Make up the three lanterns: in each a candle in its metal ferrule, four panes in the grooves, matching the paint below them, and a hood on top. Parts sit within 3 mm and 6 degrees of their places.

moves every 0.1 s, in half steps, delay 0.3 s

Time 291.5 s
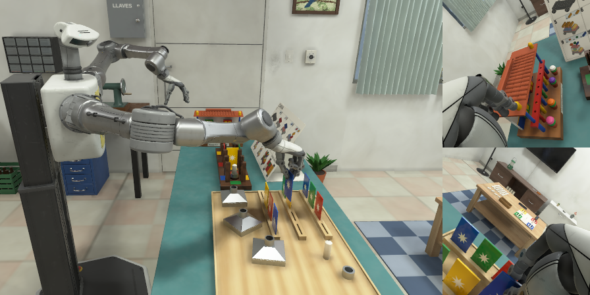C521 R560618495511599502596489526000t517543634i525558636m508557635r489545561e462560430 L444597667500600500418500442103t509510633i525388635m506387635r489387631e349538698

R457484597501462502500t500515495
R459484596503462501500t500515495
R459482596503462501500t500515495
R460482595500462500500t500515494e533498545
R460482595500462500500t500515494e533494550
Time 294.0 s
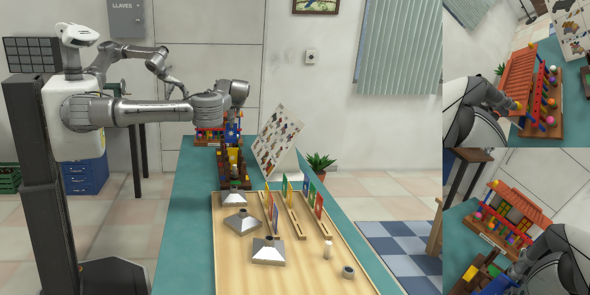C521 R515612611499599511492489599000t517543634i525558636m507557635r489547560e491565498 L444597667500600500418500442103t509510633i525388635m506387635r489387631e349538698

Rt499515495
R499496494t499515495i498493497
R500496493t499515495
R499498494t499514494
Rt499514495
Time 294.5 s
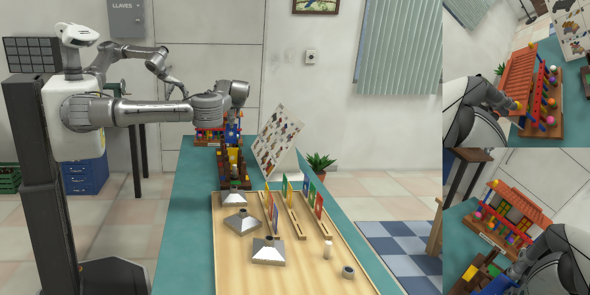C521 R516612611499599511492489599000t517543634i526557636m507557635r489547560e491565498 L444598667500600500418500442103t509510633i525388635m506387635r489387631e348538698

R498498497t499514495i498492497
Rt499514495
Rt499514495
R499500498500500496500t499514495
R499500498499500494500t499514495
Rt499514495
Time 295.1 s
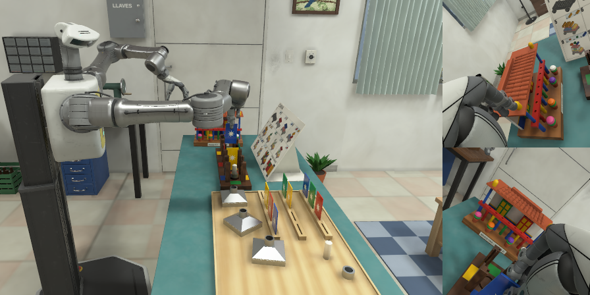C521 R516612611499599511492489599000t517543634i526557636m507557635r489547560e491565498 L444597667500600500418500442103t509510633i525388635m506387635r489387631e348538698

Rt499514495
Rt499514495
Rt499514495
R498502497t498514495
R498510497501500497500t498514495
R498512497t498514495
R498506497t498514495
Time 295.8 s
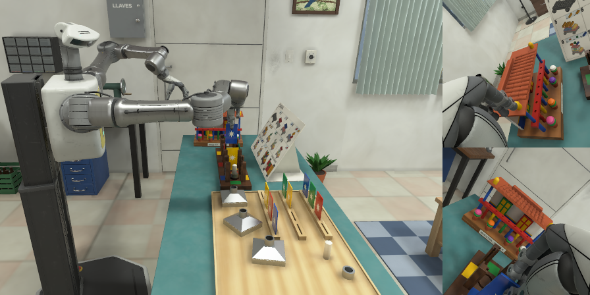C521 R516612611502599510492490599000t517543634i526557636m507557635r489547560e491564498 L444597667500600500418500442103t509510633i525388635m506387635r489387631e348538698

Rt498514495
Rt498514495
Rt498514495
R498508497t498514495
R498528497t498514495
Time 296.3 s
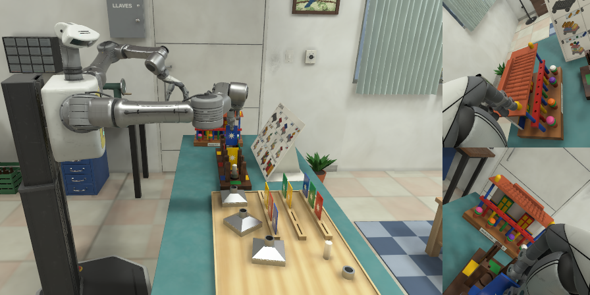C521 R516614611503599510492490599000t517543634i526557636m507557635r489547560e491565497 L444597667500600500418500442103t509510633i525388635m506387635r489387631e348538698

R498548497t498514495
R499558498t498514495e500530507
R499560498t498514495e499528506
R498560497t498514495
R498552497t498514495
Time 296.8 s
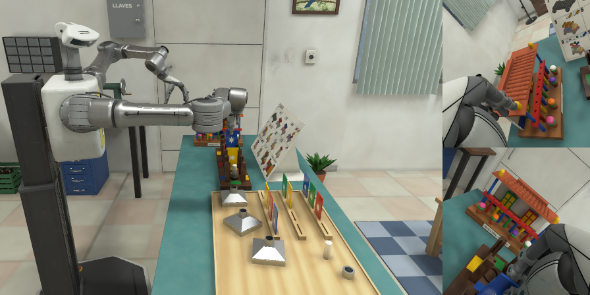C521 R516621611503599510492490599000t517543634i526557636m507557635r489547560e491569497 L444597667500600500418500442103t509510633i525388635m506387635r489387631e348538698

R498538497t498514495
R498522497t499508497i499496498m499497498
R497510499t500501500i500499500m500499500
R499502498t500499500i500501500m500501500
hold
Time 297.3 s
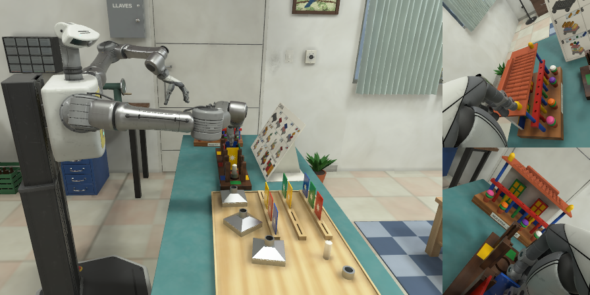C521 R516635611503599510492490599000t517543634i526557636m507558635r489547560e491576498 L444597667500600500418500442103t509510633i525388635m506387635r489387631e348538698

Rt500499500i500501500m500501500
Ri500501500m500501500
Rt499496500i500505500m500504500
Rt499492500i500508500m500508500r500498505
Ri500508500m500508500r500497507
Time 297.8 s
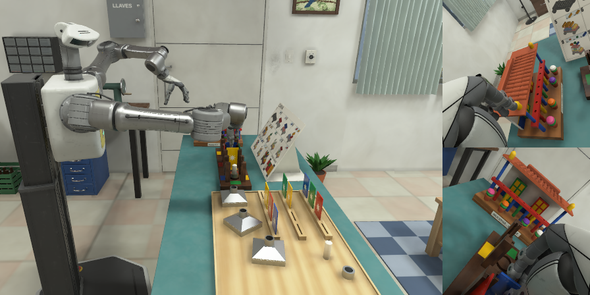C521 R516636611503599510492490599002t517541634i526559636m507559635r489547560e491577498 L444597667500600500418500442103t509510633i525388635m506387635r489387631e349538698

Rr500497507
Rr500499506
hold
Rr500500503
hold
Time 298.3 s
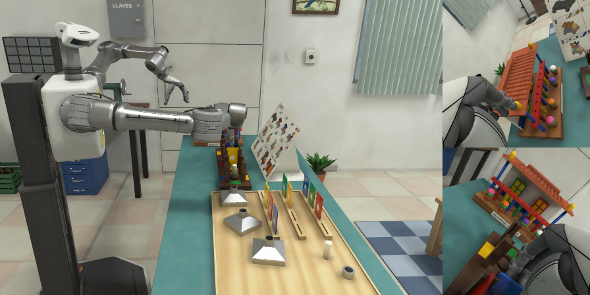C521 R516636611503599510492490599019t516533634i526568636m507568635r489544568e491577498 L444597667500600500418500442103t509510633i525388635m506387635r489387631e348538698

hold
hold
R498478497
R499456494
R509440476500506500500
